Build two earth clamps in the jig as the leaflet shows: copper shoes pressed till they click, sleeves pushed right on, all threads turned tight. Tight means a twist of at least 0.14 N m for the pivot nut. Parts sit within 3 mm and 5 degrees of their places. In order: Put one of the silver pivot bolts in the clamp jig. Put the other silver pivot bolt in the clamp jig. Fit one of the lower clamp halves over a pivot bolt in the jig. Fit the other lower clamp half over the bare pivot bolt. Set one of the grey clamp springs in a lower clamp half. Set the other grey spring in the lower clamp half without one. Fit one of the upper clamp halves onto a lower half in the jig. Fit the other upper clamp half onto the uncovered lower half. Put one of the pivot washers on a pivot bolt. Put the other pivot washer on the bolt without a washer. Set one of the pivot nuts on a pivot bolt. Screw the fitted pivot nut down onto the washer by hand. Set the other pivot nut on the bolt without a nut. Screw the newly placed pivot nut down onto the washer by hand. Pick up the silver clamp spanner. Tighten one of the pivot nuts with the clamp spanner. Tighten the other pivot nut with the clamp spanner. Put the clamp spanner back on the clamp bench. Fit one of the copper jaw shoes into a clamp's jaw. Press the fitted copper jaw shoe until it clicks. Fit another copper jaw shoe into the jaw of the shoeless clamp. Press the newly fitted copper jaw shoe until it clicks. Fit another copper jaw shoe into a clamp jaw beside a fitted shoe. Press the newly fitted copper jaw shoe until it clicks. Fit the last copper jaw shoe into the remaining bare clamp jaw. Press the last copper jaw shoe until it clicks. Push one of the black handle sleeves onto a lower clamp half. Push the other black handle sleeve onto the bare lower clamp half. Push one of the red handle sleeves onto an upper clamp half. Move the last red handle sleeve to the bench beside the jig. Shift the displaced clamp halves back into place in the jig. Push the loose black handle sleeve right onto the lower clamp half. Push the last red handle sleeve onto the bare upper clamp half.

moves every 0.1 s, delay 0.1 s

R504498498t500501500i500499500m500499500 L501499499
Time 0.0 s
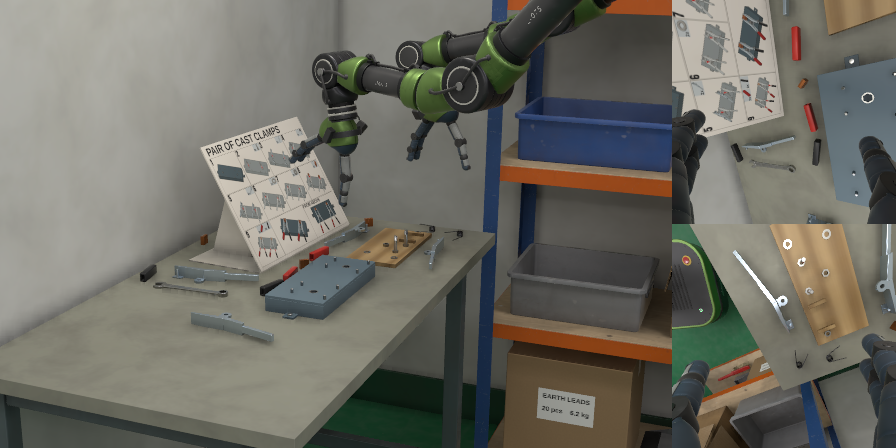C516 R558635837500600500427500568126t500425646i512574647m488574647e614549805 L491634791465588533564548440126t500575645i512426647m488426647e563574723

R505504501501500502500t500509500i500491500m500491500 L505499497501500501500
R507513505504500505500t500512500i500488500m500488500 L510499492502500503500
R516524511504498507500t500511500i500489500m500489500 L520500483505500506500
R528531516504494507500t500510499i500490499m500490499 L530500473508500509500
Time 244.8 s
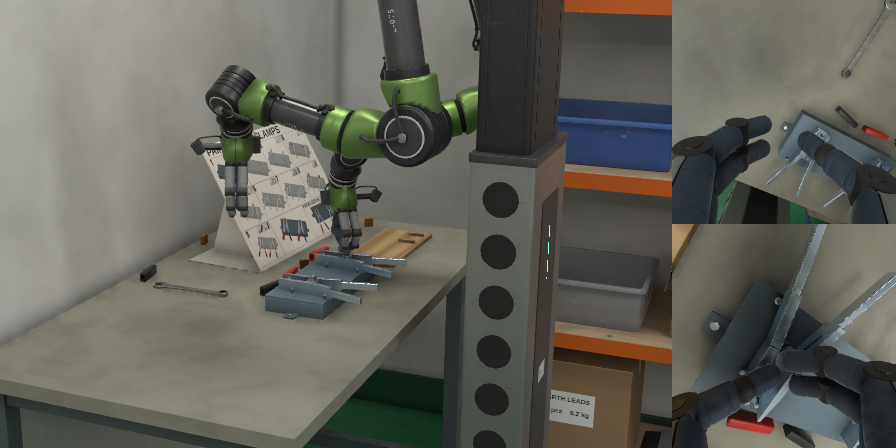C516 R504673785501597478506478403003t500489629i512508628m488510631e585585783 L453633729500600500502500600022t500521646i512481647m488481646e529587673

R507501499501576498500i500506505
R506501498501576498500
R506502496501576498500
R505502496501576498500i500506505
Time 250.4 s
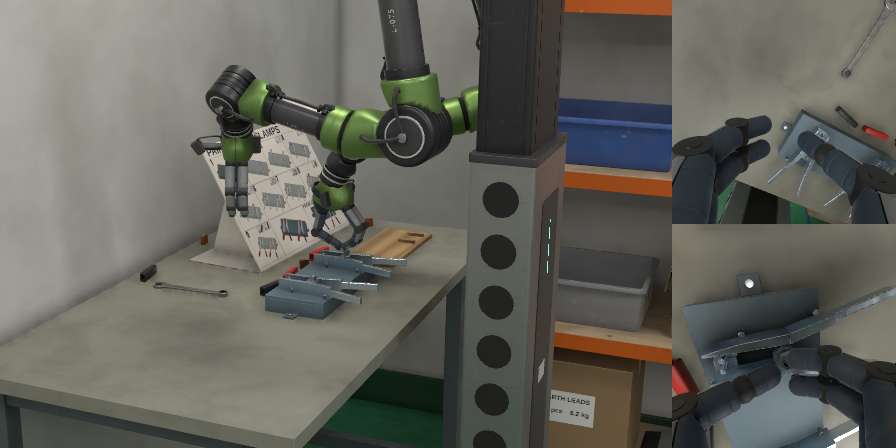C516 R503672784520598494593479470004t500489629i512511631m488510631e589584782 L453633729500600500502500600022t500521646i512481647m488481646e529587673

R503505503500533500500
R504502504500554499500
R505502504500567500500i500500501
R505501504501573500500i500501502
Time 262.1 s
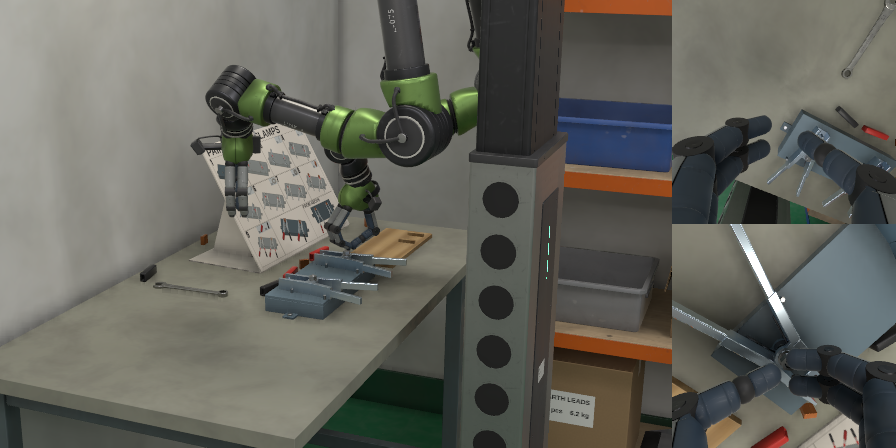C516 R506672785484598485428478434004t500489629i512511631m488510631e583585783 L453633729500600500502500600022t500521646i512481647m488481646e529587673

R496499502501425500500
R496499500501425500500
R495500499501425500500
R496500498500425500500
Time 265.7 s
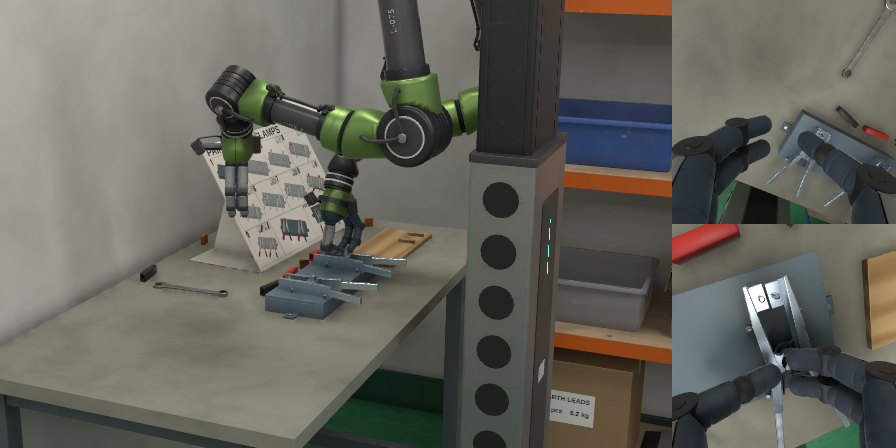C516 R503673782516598515573478565004t500489629i512510631m488510631e587584780 L453633729500600500502500600022t500521646i512481647m488481646e529587673

R500503502499543501500
R501503501500522501500
R502503500500508500500
hold
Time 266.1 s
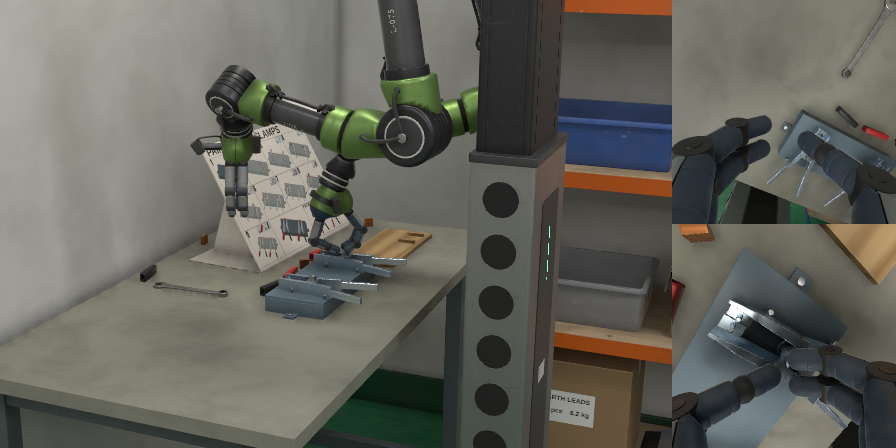C516 R502673783520598505595479524005t500489629i512511631m488510631e588584781 L453633729500600500502500600022t500521646i512481647m488481646e529587673

Ri500506505
Ri500505505
R503500500
R504496501
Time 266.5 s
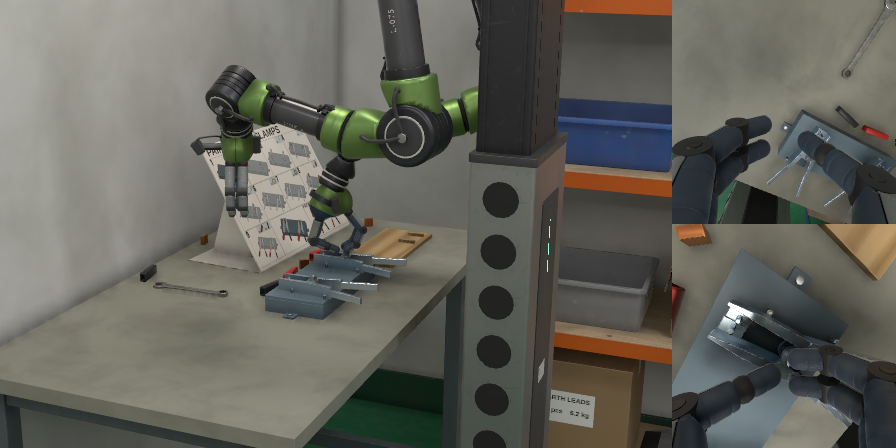C516 R502673783520598505595479524005t500489629i512512632m488510631e588584781 L453633729500600500502500600022t500521646i512481647m488481646e529587673

R504494500500487499500i500504504
R505496498500466499500
R504497496500446499500i500499499
R504499495500434500500i500496496
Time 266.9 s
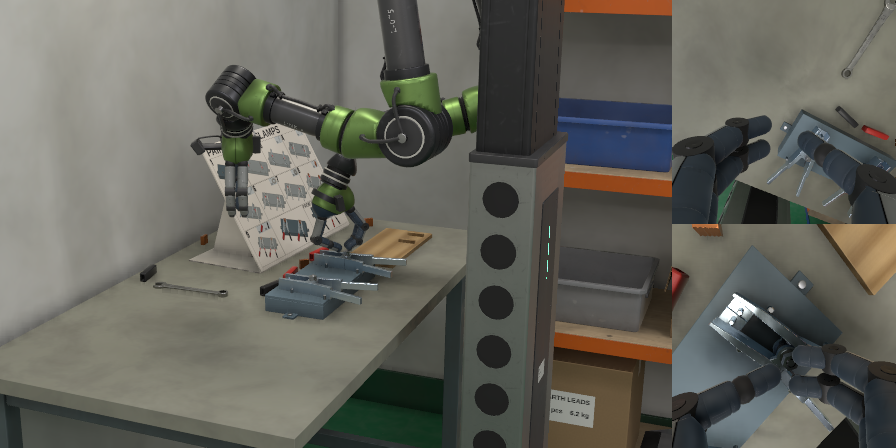C516 R503672783519598511583478552006t500489629i512515635m488510631e588584780 L453633729500600500502500600022t500521646i512481647m488481646e529587673

R504499496499428500500i500495496
R504500497499426500500i500496497
R504499498498426500500
R505500499499426500500i500499499
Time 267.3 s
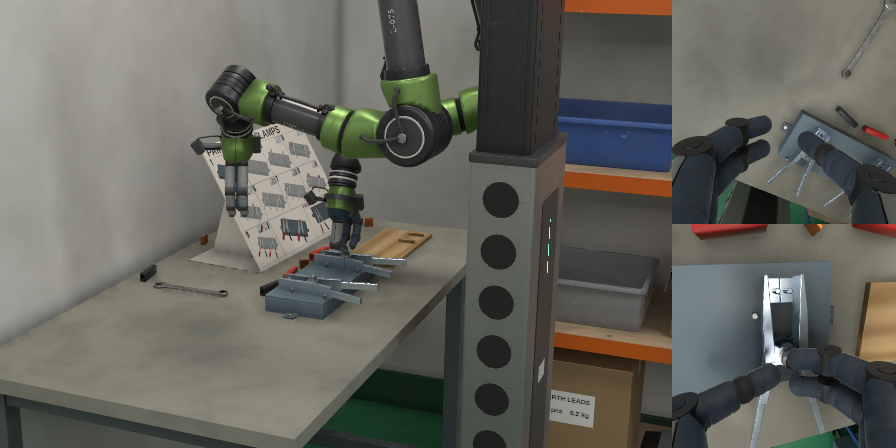C516 R505672782502598521505479598004t500489629i512510631m488510631e586584780 L453633729500600500502500600022t500521646i512481647m488481646e529587673

R506500500499426500500
R506500501499426500500
R505502502499437499500
R503506501499460499500
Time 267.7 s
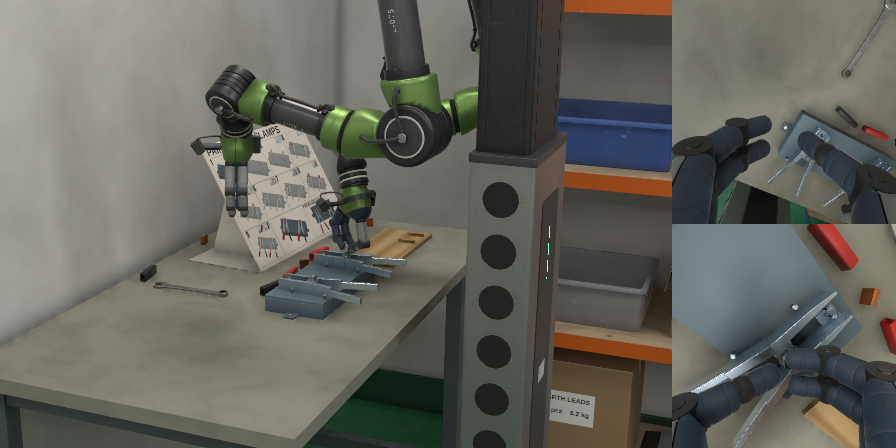C516 R506672782486598515433479571004t500489629i512510631m488510631e584585780 L453633729500600500502500600022t500521646i512481647m488481646e529587673

R501509500500493499500
R498507498500529500500
R496504497501555500500
R496503497500569500500m500500501
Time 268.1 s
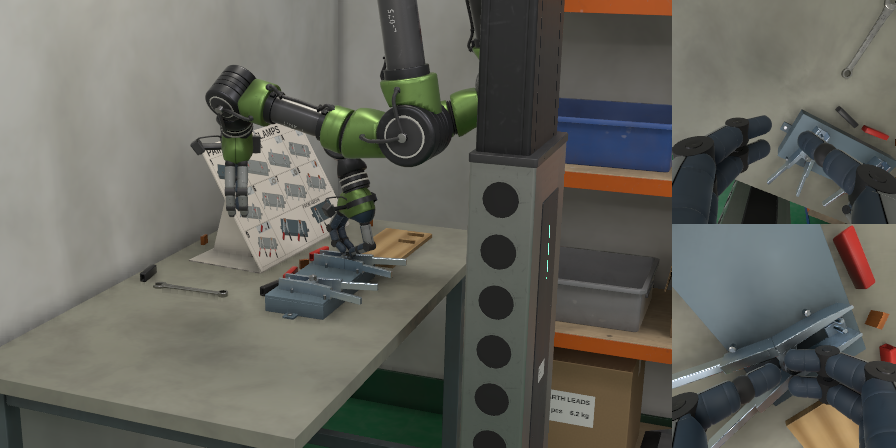C516 R505674782490598518450479584003t500489629i512509630m488510629e583585780 L453633729500600500502500600022t500521646i512481647m488481646e529587673

R495502498500573500500
R495502499499574500500i500502502
R495502500499575501500
R495503502500575501500m500501502
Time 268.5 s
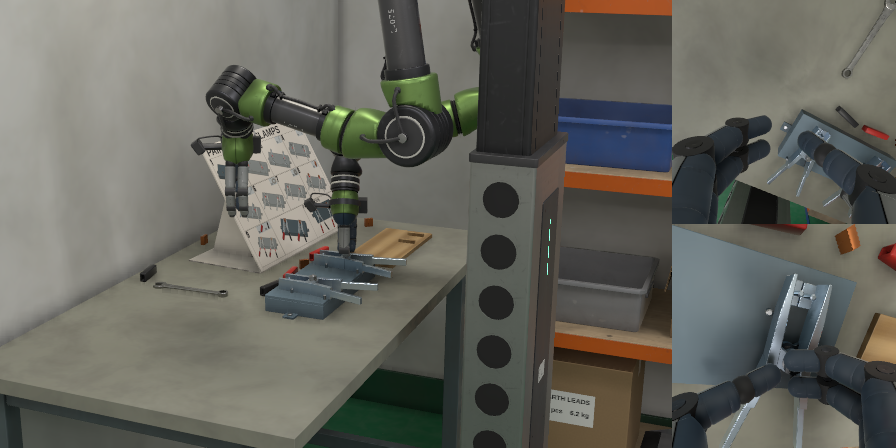C516 R504674782508598520530478593003t500489629i512509629m488510629e585585780 L453633729500600500502500600022t500521646i512481647m488481646e529587673

R496503503500574501500i500503502
R497503503500572501500m500501503
R498503503500564502500i500503503
R498503502499543502500i500503503m500502504
